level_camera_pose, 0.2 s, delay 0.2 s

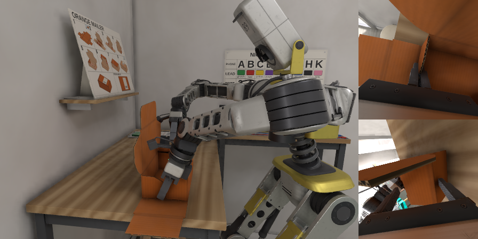R -16 244 784, -9 67 -73, 9 74 67, 101. L -47 329 594, -39 92 5, 13 0 99, 3. Base. Camera 349, 0 18 98, 100 -1 0
R496561446491567427509574567101 L488582399461592505513500599003 B500500500

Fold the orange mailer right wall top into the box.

R496563447491567427509574567070 L488582399461592505513500599000
